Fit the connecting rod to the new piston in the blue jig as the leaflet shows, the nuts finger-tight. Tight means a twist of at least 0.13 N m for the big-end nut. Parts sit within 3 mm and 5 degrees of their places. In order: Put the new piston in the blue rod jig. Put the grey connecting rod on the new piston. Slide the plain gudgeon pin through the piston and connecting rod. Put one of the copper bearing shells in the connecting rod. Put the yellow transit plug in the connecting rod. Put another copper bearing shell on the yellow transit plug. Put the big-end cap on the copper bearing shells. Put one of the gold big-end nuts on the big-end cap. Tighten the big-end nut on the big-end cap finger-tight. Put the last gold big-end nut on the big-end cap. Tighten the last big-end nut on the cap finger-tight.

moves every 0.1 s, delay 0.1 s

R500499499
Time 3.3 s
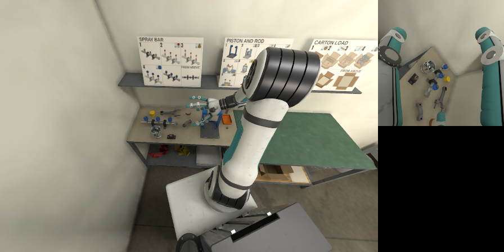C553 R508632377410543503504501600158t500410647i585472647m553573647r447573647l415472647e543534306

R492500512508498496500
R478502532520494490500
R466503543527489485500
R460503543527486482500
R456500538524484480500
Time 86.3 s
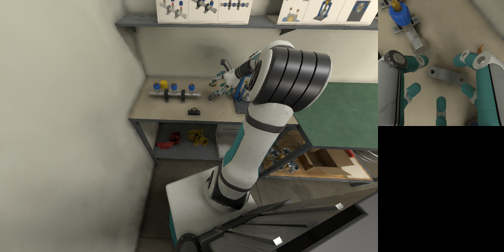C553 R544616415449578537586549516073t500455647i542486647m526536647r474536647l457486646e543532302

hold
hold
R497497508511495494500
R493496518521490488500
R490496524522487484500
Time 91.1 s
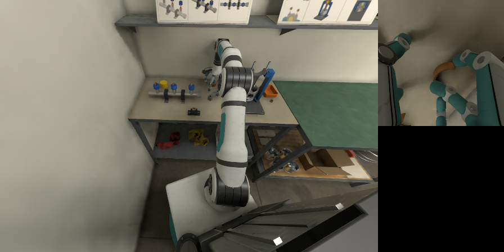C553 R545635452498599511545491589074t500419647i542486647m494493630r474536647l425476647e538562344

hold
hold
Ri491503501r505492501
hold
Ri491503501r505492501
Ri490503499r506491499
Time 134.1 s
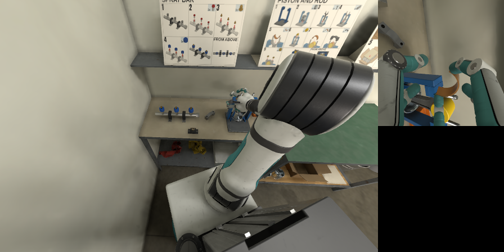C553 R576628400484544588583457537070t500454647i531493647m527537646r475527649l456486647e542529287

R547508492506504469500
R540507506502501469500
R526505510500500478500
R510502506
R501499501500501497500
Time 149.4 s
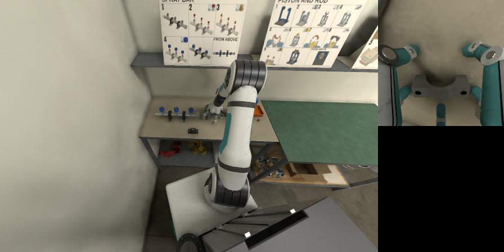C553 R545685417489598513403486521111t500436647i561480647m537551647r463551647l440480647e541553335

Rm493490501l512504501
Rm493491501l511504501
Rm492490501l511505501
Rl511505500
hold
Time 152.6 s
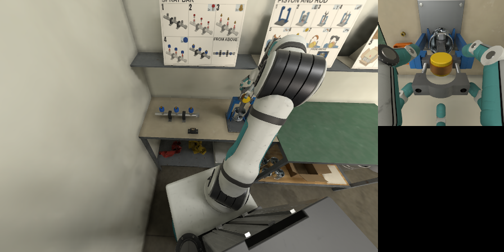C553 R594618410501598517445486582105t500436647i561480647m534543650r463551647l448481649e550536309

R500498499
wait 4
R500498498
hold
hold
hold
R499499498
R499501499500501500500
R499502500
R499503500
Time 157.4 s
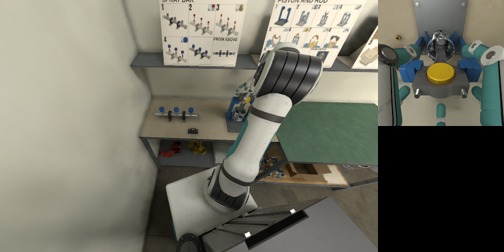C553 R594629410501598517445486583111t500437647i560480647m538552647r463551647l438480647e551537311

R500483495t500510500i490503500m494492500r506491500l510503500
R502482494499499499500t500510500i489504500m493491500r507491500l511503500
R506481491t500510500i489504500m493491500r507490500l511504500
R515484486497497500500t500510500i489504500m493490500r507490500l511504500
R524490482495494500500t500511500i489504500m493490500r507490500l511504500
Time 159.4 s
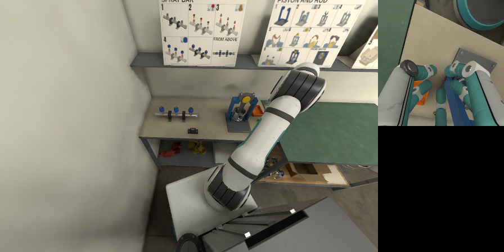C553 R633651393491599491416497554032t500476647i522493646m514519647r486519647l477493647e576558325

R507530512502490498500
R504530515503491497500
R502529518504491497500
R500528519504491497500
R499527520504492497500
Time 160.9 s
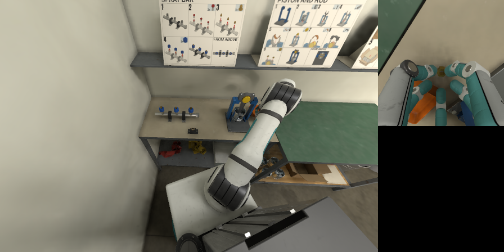C553 R636682409500600500404501528032t500476647i522493646m514519647r486520647l477493647e580575336

R500513499
R499507499
hold
hold
hold
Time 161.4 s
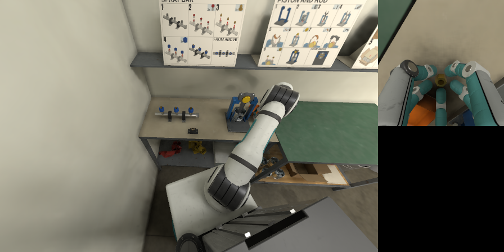C553 R636687409500600500404500528032t500476647i522493646m514519647r486520647l478493647e581577337

Rt500502500i499500501m498498500r501498500l503501500
Rt500506500i496501501m496495500r503495500l506502500
Rt500509500i492503500m495493500r505492500
R500499498t500506500i494502500r504495500l506502500
Rt500505499i494502499m496495499r504495499l506502499
Rt500501500i498501499m498498499r502498499l502501499
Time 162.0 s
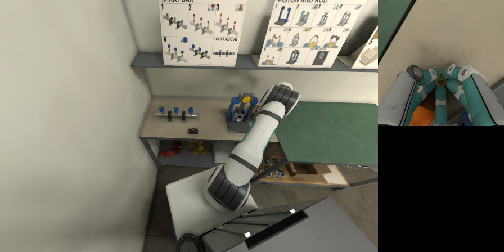C553 R636687409500600500404500528016t500484647i516495647m509513647r490513647l485495647e581577337

Rt500504497i494502496m496494496r504495496l505501496
Rt500508496i490503494m494490493r506491494l509503494
Rt500509495i488504493m493489492r507490493l511503493
Ri489504494m494490494l510503495
Rr507492495
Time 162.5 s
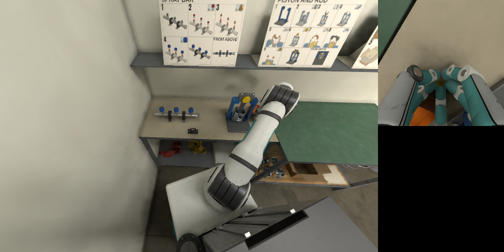C553 R636687408500600500404500528013t500485646i515495646m508512646r491511646l486495645e581577337

Rt500506497i493503496m497493496r504495497l505502497
hold
R500497499
R500491499
R499482499
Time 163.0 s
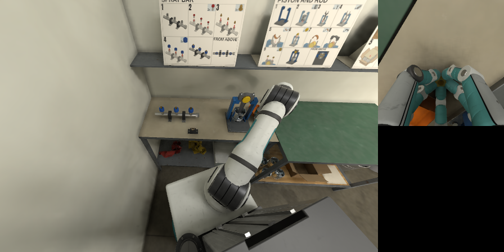C553 R636687408500600500404500528013t500485646i515495646m509512646r492511646l486496645e581577337

R499472500
R500464500
R499452497497499502500
R497443491495497504500
R494441484494496505500i491503495m496492495r505494496
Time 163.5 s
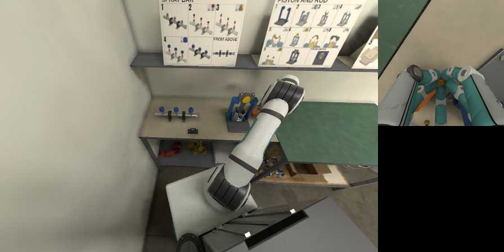C553 R635665407497600496403498526013t500485646i515495646m509512646r492511646l486496645e578568333

R492442479493494506500t500507497i490503495m496491495l507502497
R495443476496490504500t500508496i489503494m495490494r506492495l508502496
R497446474501487501500i489504494m495489494l509502496
R487458465501484502500r506492494
R473471457498481504500
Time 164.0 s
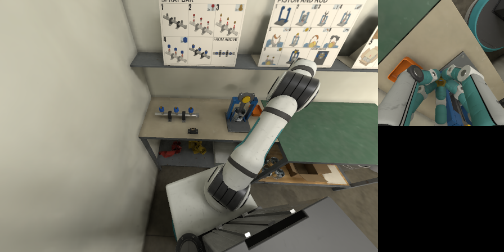C553 R633639396494599492401495510013t500485646i515495646m509512646r492511646l486495646e574557325

R460482458496478505500t500509495
R452486467496476506500
R446487485498473505500
R444484504500471503500
R449482523502472501500
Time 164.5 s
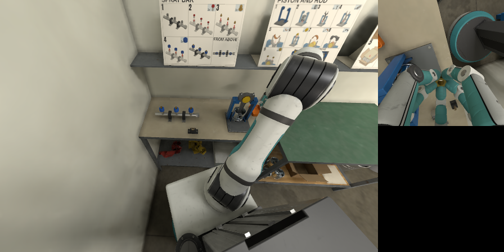C553 R609629381491598485407486467013t500485646i515495646m509512646r492511646l487495646e560540312

R457480537504475499500
R463481546506478498500
R467483549507482498500
R473492551509486497500
R480500549510489497500
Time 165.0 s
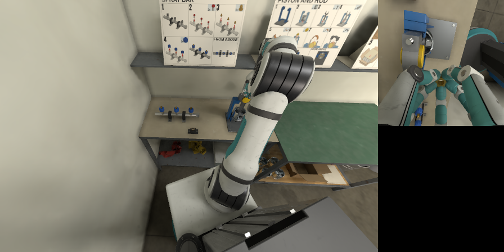C553 R587620406501600494429496429013t500485646i515495646m509512646r492511646l487495646e550540317

R489503531507494498500
hold
Ri488504493r505493496l508502496
R501498498501500500500
R500499499
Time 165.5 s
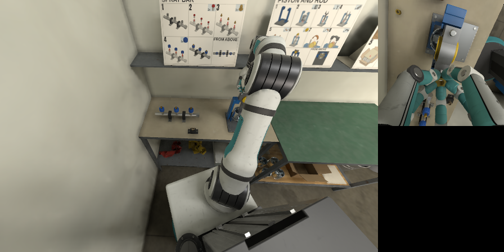C553 R585621415503600500433502425013t500485646i515495646m509512646r492511646l486495646e549542320

R500502499
R500504498
R500505498501500499500
R500504498
R500504498
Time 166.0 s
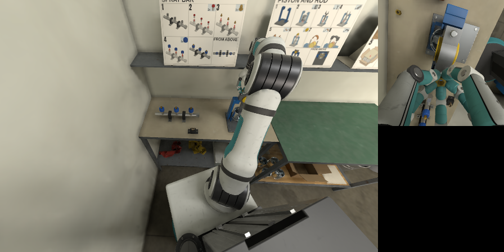C553 R585623414504600501434503425013t500485646i515495646m509512646r492511646l486495646e549542320

R500505499
R500505499
R500498499
hold
hold
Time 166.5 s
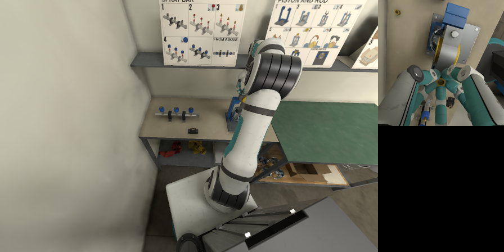C553 R585625414504600500434503425013t500485646i515495646m509512646r492511646l486495646e549542320

hold
hold
hold
R500496499
R500492499
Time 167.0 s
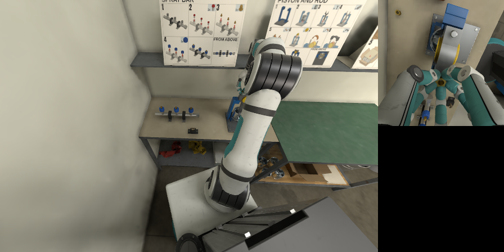C553 R585624414504600501434503425013t500485646i515495646m509512646r492511646l486495646e549542320

Rt501510494i488505493m495488493l508502496
hold
hold
hold
R500501499499500500500
R500503499
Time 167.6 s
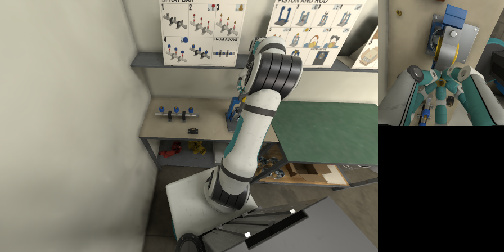C553 R585622414504600501434503425013t500485646i515495646m509512646r492511646l486496646e549541319

R499504499
R499504499
R500504499
R500504499
hold
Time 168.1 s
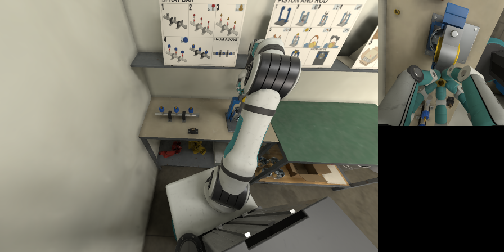C553 R585625415504600500434502425013t500485646i515495646m509512646r492511646l486496646e549542320

R500499499
hold
Rt501509495i488504493l507502496
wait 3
R500499498501522503500
R501498498501545505500
R501498498501553503500
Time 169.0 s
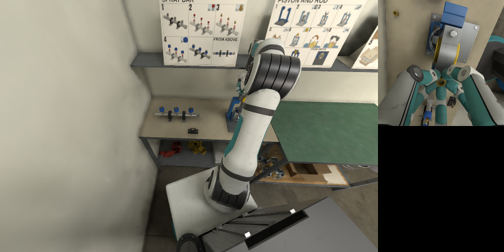C553 R585625415501600500419501442013t500485646i515495646m509511646r492511646l486496646e550543321

R500498498500552501500
R500498498500552500500
R500499499500553500500
R500499499500552500500t501509495i488505493r504492495l507500496
R500498498500552500500
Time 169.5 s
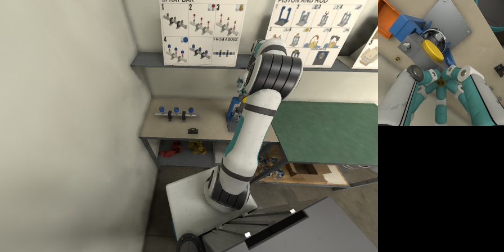C553 R585625414499600500403499525013t500485646i515495646m509512646r492512646l486496646e550543321

R500498498500552500500
R500499499500552500500
R500499499500552500500
R500498499500553500500
R500498498500553500500
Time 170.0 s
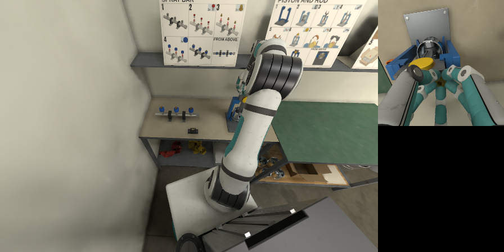C553 R585625414500600501475499597013t500485646i515495646m509512646r491511646l486495646e550542320

R500498498500552500500
R500498498500552500500
R500499499500552500500
R500499499500552500500t501509495i489504494r505493496l507501497
R500498498500552500500
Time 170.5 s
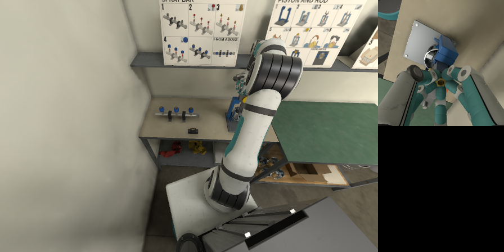C553 R585625414500600500558500581013t500485646i515495646m509512646r491511646l486495646e550542320

R500498498500546500500
R500499499500527500500
hold
Rt501509495i488504493
hold
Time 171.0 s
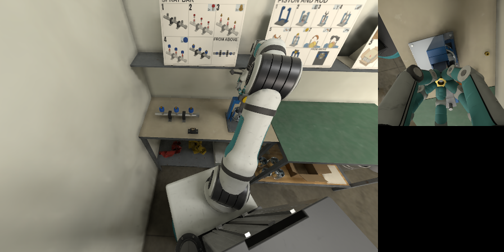C553 R585625415500600500595500532013t500485646i515495646m509512646r492511646l486495646e550543321

Rt501506497i492503496m497492496r503495497l504501498
R499498499500499500500t500501499i498501499m499498499r501499499l501500499
R499498499500497500500t500499500i501500500m500501500r500501500l499500500
R500498499501492500500m501500500
R500498498501484500500t500499500i501500500m501500500r500501500l499500500
R500498498500469500500m501500500r499501500
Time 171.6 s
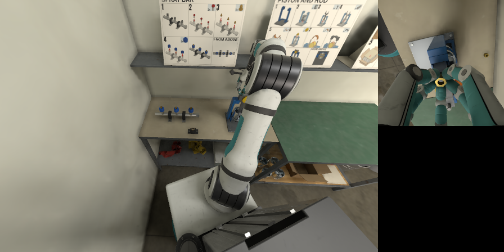C553 R585625415500600501592499540016t500483646i516495647m509513647r491513647l485495646e550542320

R499499499500455500500t500497499i502499499m502502499r498502499l497499499
R499499499500449500500t500498500l498499500
R500499499500448500500r499501500
R500499499500448500500m501502500r499502500l499499500
R500499499500448500500i501500501r499502501l499499501
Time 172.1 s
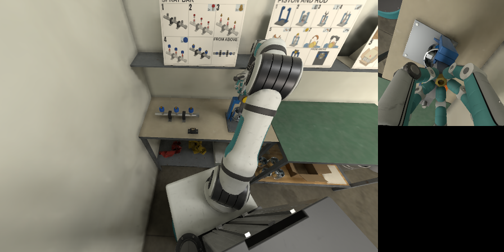C553 R585625415500600501531500595022t500481646i518494646m511515646r489515646l482494646e550542320

R500499499500448500500t500499501l498500501
R500499499500448500500
R500499499500448500500t500499500l499500500
R500499499500448500500
R500499498500448499500
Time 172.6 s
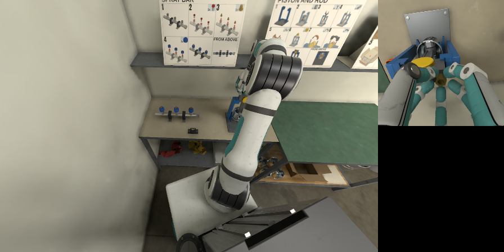C553 R585625415499600500447499585024t500480647i519494647m512516646r488516647l481494647e550543321

R500499498500448499500
R499499499500448500500
R499499499500448500500
R500499499500448500500
R500499499500448500500
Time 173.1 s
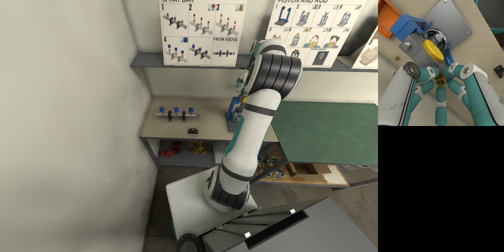C553 R585625414500600500400500504024t500480646i519494647m512516646r488516647l481494647e550543321

R500499499500448500500
R500499499500450500500
R500499499500466500500
R500499499500486500500
R500499499501497500500
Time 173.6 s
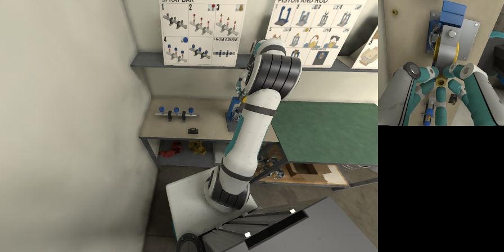C553 R585625415500600499433500426024t500480646i519494647m512516646r488516647l481494647e550543321

hold
hold
R499499498500502501500t500501500i499500500r501499500l501500500
R499500498500505501500t500504500i496501500m498497500r503496500l505501500
R500500498500507500500t500505500i495502500l505502500
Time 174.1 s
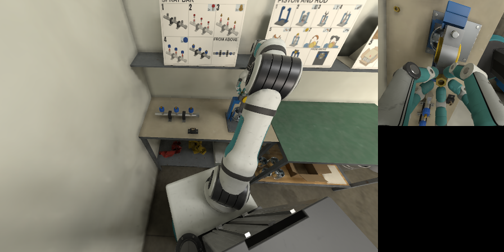C553 R585625414499600500432500426024t500480646i519494647m512516646r489516647l481494647e550543321

R500499499500512500500t500505500i495502500r503495500l505502500
R500499499500527500500t500505500i495502500m497497500r503496500
R500499499500543500500t500500499i499500499m498497500r500499499l501500499
R500499498500550500500t500501499i498501499m500499500r502497498l503501499
R500499498500552500500t500505497i493503496m497496497r505492495l507502496
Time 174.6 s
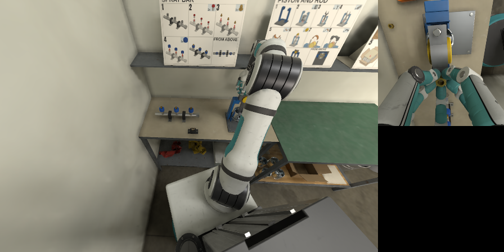C553 R585625414499600500409500459016t500485647i515495648m510513647r491513648l485495647e550543321

R500499499500552500500t500509496i489505494m494493494r508489493l512503494
R500499499500552500500t500510495i487506492m492491493r509487492l514504492
R500499499500552500500l513503493
R499498499500552500500t500508496
R499498499500552500500
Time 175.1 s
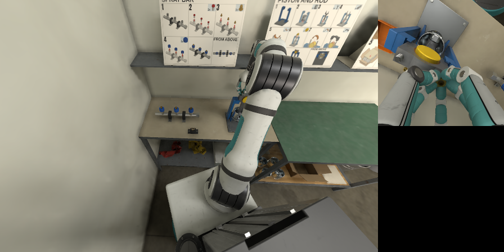C553 R585625414500600500419500559014t500486646i513495646m510512646r491512647l486496646e550542320

R500499499500552500500i488506493
R500499499500552500500
R500498499500552500500
R500498499500552500500
R500499499500552500500
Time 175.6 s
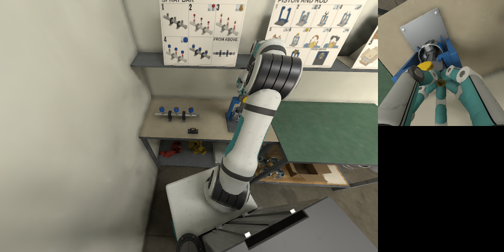C553 R585625414500600500493500600014t500486646i514495647m510512646r491512647l487496646e550542321

R500499499501552500500
R500498498501552500500
R500498498500552500500
R500499499500552500500
R500499499500539500500
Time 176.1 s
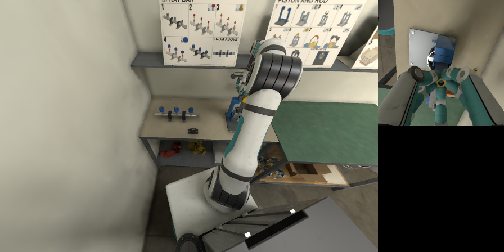C553 R585625414501600500584500555013t500486646i514495647m510512646r491512647l487496646e550542320

R500498498500518500500
hold
Rt500507497i490506494m493492494r508490493l510502495
Rm492492494
Rt500503498i495503497m496496497r504495497l505501497
R500498499501499501500t500500499i499500500m500499500r500499500l500500499
